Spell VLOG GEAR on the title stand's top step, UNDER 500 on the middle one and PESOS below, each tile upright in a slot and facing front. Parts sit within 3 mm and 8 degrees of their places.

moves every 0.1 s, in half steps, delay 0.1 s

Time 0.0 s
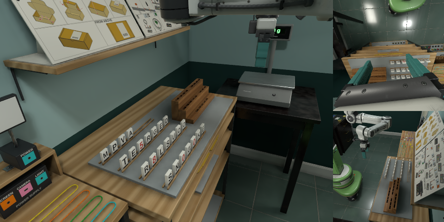C526 R574548428500600500464500407094e508498379

hold
B500497500
B502489500
B503478500
B505467500
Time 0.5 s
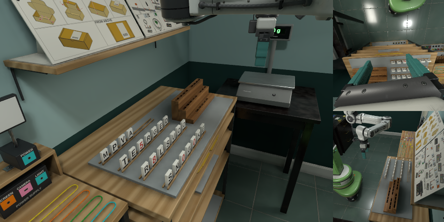C526 R574548431500600500464500407094e509498380

B506459500
B507452500
B508446500
B509442500
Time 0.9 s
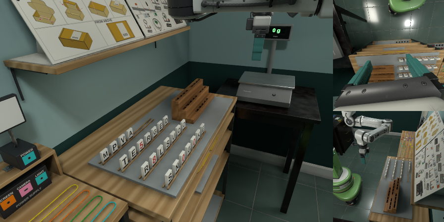C526 R579548450500600500464500407094e513498397

B509441500
B508443500
B508447500
B507452500
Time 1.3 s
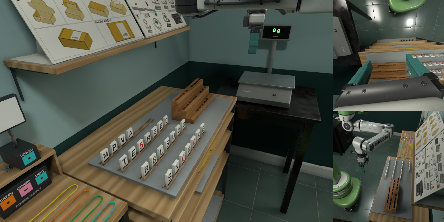C526 R584548475500600500464500407094e518498423

B506459500
B505468500
B503478500
B501489500
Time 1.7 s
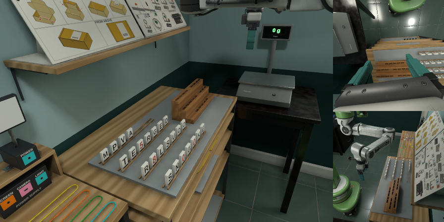C526 R588548491500600500464500407094e522498440

hold
hold
hold
hold
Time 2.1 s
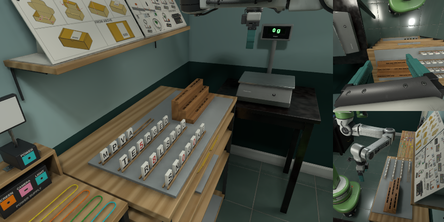C526 R588548493500600500464500407094e523498443

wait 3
R502498499
R504496501501502497500
R505496503503502495500
R508494504503502495500e497516497
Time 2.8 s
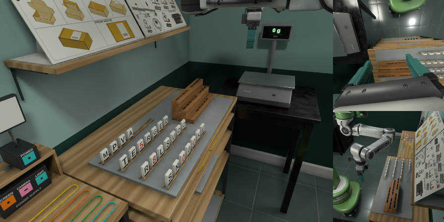C526 R589548493501600501464501407094e523498443

R510492505505504494500e499522498
R512490505506506492500e499520496
R510488505505506490500e498518494
R513490507507506489500e498526494
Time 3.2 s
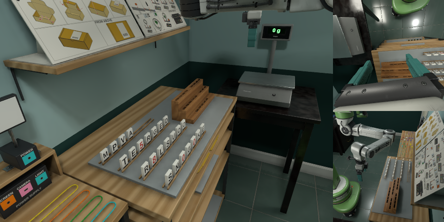C526 R591546494506600504461506408094e522501442

R514484510509506489500e498524494
R515482508508506487500e500534494
R514478510510506484500e499534492
R512478511512508484500e498538488
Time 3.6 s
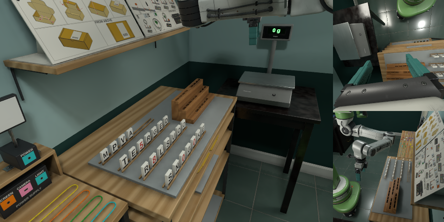C526 R593542496516598509458515411094e522507441

R509476510514508483500e500540487
R507472510515506483500e502544487
R508468512517506482500e505546488
R504466511517506482500e507548487
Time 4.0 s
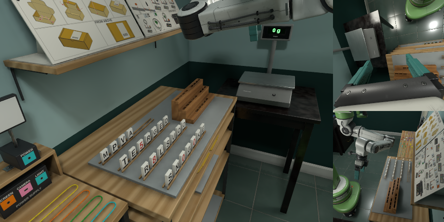C526 R595537498528594518456529415094e522516439

R497466511519506481500e507552483
R491464511521504481500e509556481
R487462511523502480500e512560479
R482462510524500482500e512556477
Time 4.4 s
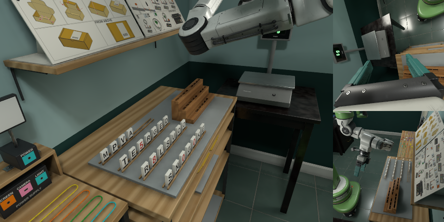C526 R594530500542586530458547422094e524526435

R473462508526500481500e515558474
R466462506526498481500e519562473
R457464503528494481500e525564473
R450466501528492483500e526566469
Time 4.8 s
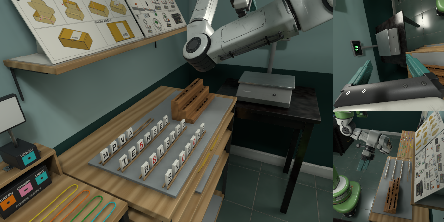C526 R588522502552572545467566433094e527539430

R441470498529490485500e530564468
R434476491529488485500e533564466
R426482486529484485500e539566463
R419488482527480487500e542566461
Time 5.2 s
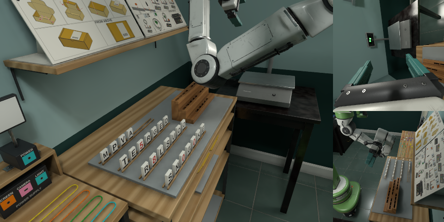C526 R575516501556554563480582446094e533553423

R412496475526478490500e549562462
R408506466524476490500e554562460
R402516455524472490500e558562457
R400526448521468493500e563560455
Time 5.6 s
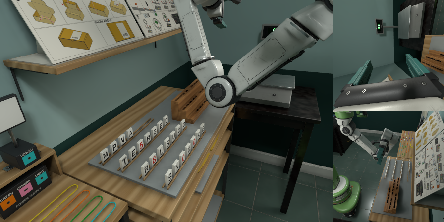C526 R556516495548536580495592461094e543566415

R400536437517466495500e568556456
R404548428515464495500e576552455
R406562416511460496500e582550453
R413570404506458498500e586544454
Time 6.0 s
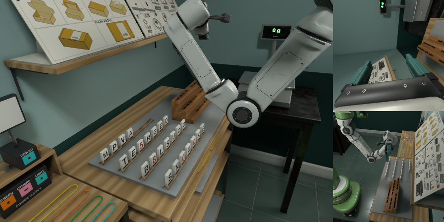C526 R535525481527523594508596474094e557578405

R422580392502458499500e589538457
R432592383497458499500e596534457
R445600373493458498500e599528456
R460604361487456500500
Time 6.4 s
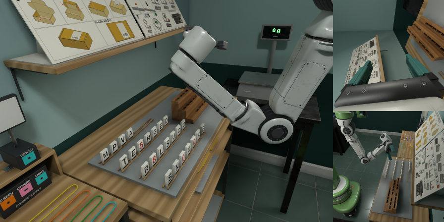C526 R519543457497522597516596478094e576587396

R478608352481456500500
R497608344476458497500e610504463
R515608336472460496500e613496464
R526612330461462497500e606492464
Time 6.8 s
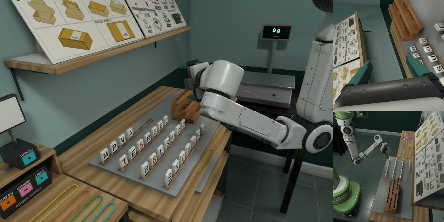C526 R516565425468536588525593471094e599590387

R503604356448470502500e557494476
R462580405439482505500e490500488
R431554442439490505500e446504500
R424538453442492504500e432506509
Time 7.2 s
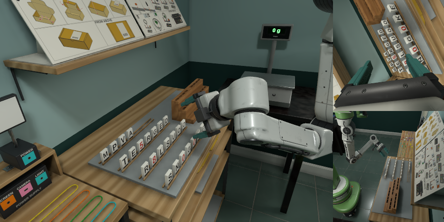C526 R513585399452563562530577445094e612589382

R426530452446492502500e431504513
R429522449448490502500
R433512448450488501500
R439504448453488498500
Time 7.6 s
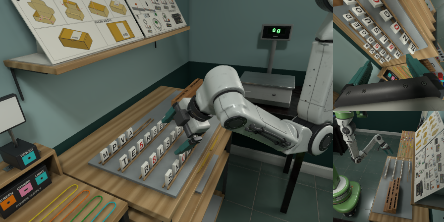C526 R498591388448580531534552421094e598590384

R448500449455486495500
R457496449458486494500e446494534
R464490453462486493500e447492540
R472488458465484490500e449490543
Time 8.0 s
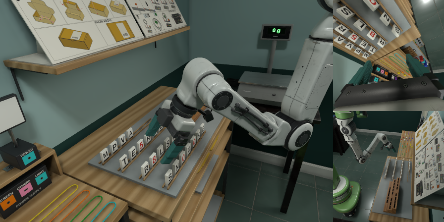C526 R488591376450587499543524413094e587589390

R482486457467482487500e453488544
R492486461468482485500e456486547
R499480469472484484500e459484551
R502458485477490486500e455478563
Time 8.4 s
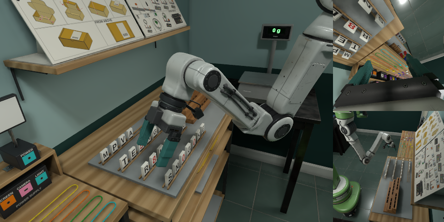C526 R486589367461588473555499416094e577587399

R502428508486502496500e453472578
R507410527495514504500e457466589
R514414538501520504500e464460591
R522432535503518503500e472456591
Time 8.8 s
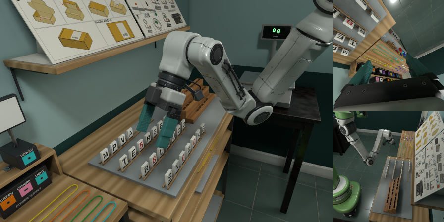C526 R487574369461586467551491415094e568581414

R524454522507508502500e476454585
R515480502509498501500e473452575
R507500487511488501500e472450565
R505514484512484498500e472448559
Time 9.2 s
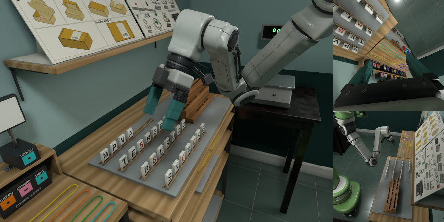C526 R491567371459587474548497412094e562572431

R506520486512486498500e474446557
R510526491511488496500e476446551
R512530498511488494500e482448548
R514532506512488492500e483446545
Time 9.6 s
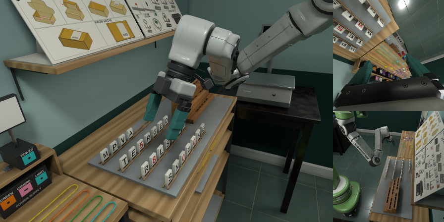C526 R492572369463590478557503418094e557561443

R516534512512490492500e484446543
R518536517512494492500e487446540
R521536521512496490500e491450537
R520534525512496490500e492448534
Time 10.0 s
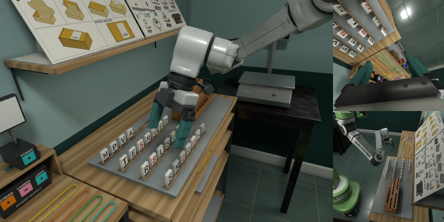C526 R496579372469594484562507422094e553549452

R520534529510496491500e493448532
R521532533510498491500e495450531
R522530535512500490500e495456525
R520528536512500490500e495454523
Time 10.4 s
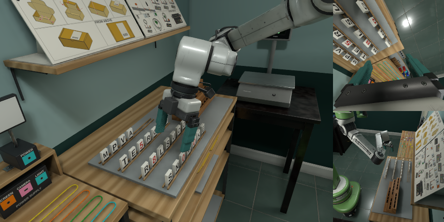C526 R500587378476597491564509423094e552539459

R518526536510502491500e496454520
R518524536508502491500e498456520
R518522536508502493500e499462517
R518520536508502493500e500466515
